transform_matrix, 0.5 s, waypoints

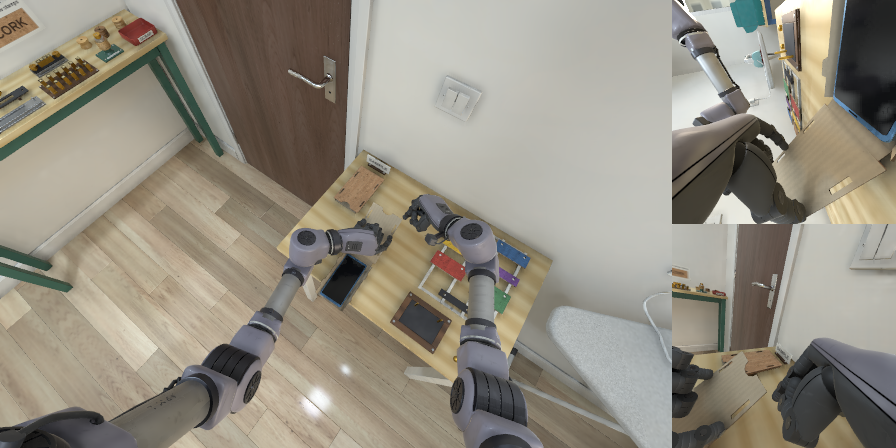R 634 -55 96, 3 45 -89, 91 36 22, 0, tips 21 44 80, 20 45 124, 5 43 75, -11 40 66, -27 38 60. L 574 17 81, 86 -26 -43, 24 96 -11, 47, tips 13 -4 125, 24 -89 126, 5 -45 63, -12 -42 56, -28 -39 51. Base. Head 18 65. Camera 218 19 846, 40 13 -91, 31 -95 0
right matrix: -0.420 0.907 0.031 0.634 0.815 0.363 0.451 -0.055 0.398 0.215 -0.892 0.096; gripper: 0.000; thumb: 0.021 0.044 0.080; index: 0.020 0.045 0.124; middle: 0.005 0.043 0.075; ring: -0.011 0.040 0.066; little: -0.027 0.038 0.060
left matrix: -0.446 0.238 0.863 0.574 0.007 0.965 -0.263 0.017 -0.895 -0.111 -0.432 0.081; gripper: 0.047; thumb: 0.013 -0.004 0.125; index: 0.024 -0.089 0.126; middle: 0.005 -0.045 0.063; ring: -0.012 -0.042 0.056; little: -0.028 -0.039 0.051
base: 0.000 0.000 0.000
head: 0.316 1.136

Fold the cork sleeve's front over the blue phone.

right matrix: -0.416 0.909 0.036 0.630 0.820 0.357 0.448 -0.038 0.395 0.216 -0.893 0.095; thumb: 0.021 0.044 0.081; index: 0.020 0.046 0.124; middle: 0.005 0.044 0.075
left matrix: -0.446 0.239 0.863 0.574 0.008 0.965 -0.263 0.017 -0.895 -0.110 -0.432 0.081; gripper: 0.032; thumb: 0.016 -0.025 0.125; index: 0.022 -0.067 0.125; middle: 0.005 -0.045 0.066; ring: -0.012 -0.042 0.058; little: -0.028 -0.039 0.053
head: 0.314 1.136
